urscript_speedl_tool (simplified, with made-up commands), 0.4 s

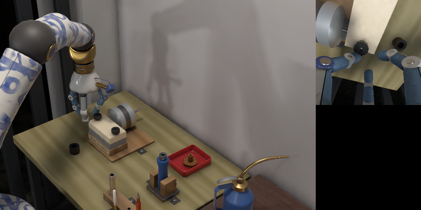R -210 862 1277, 0 100 0, -88 0 -47, 36, tips 0 -23 145, 23 13 146, -23 14 147. Base. Camera 950, 0 55 84, 100 0 0

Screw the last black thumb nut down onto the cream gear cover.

speedl(in_tool([0.031, -0.045, -0.003, 0.00, 0.00, 0.00]), a=5)
rq_move(184)
set_thumb([0.000, -0.007, 0.002])
set_index([0.000, 0.000, 0.000])
set_middle([0.000, 0.000, 0.000])
set_base([0.000, 0.000, -0.002])
